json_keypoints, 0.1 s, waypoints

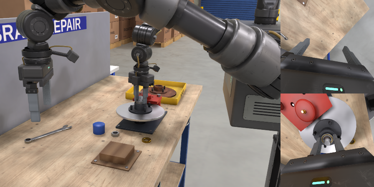R 473 -250 119, 0 0 -100, -88 47 0, 37. L 620 312 271, 0 0 -100, -27 96 0, 110. Base. Camera 234 946 544, 19 -93 -31, -98 -21 3
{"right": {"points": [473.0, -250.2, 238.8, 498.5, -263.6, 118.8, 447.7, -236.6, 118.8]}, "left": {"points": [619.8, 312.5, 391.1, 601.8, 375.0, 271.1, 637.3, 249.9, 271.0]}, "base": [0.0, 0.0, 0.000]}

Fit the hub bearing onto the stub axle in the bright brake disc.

{"right": {"points": [473.0, -250.3, 238.8, 502.7, -266.5, 118.7, 442.5, -234.0, 118.9]}, "left": {"points": [619.8, 313.2, 390.9, 602.1, 375.2, 270.6, 637.5, 250.1, 271.1]}, "base": [0.2, 0.0, 0.000]}
